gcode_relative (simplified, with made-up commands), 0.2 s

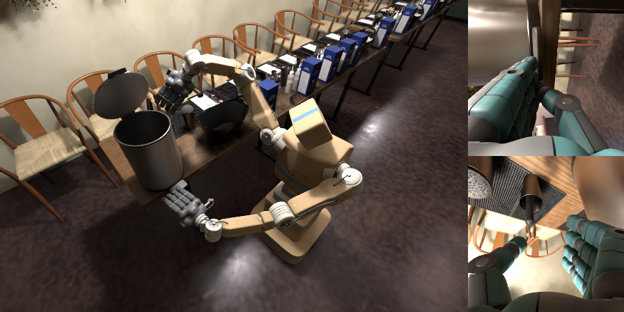R 455 -633 314, 37 -48 -80, 85 52 9, 67, tips 0 -48 180, 43 45 184, 14 45 184, -14 45 184, -43 45 184. L 704 -331 2, 6 -99 -15, -2 15 -99, 0, tips 0 -15 179, 43 -25 197, 14 -25 197, -14 -25 197, -43 -25 197. Camera 902 283 964, -47 -48 -74, -71 71 -1

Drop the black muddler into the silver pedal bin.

T1 G91 G1 X-1.8 Y-18.4 Z-20.5 A1.3 B2.4 C-7.4 S67.5
